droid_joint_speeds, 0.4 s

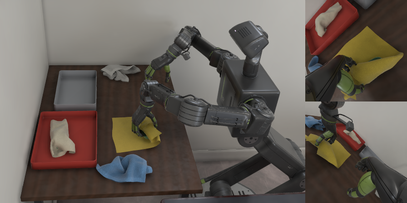R joints 96 67 -68 137 -101 86 -123, 381 -202 962, 4 1 -100, 97 23 4, 70, tips 15 5 124, 21 90 126, 4 89 125, -13 90 121, -28 92 108. L joints 110 18 -110 93 101 -73 71, 449 22 852, -48 0 -88, -88 1 48, 58, tips 15 -11 124, 21 -84 126, 4 -83 125, -13 -77 121, -28 -79 109. Torso joints 281. Base. Camera 640 1392 1935, -12 -82 -56, -99 11 6

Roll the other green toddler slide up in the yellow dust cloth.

[0.00, -0.18, -0.01, 0.03, -0.11, 0.04, 0.16, 0.27, 0.000, 0.000, 0.000, 0.000, 0.000, 0.000, 0.000, 0.000, 0.000, 0.000, 0.000, 0.000, 0.000, 0.000, 0.000, -0.13, -0.09, 0.08, -0.40, 0.40, -0.31, -0.34, 0.55, 0.000, 0.000, 0.000, 0.000, 0.000, 0.000, 0.000, 0.000, 0.000, 0.000, 0.000, 0.000, 0.000, 0.000, 0.000, 0.000, 0.000, 0.000, 0.000]
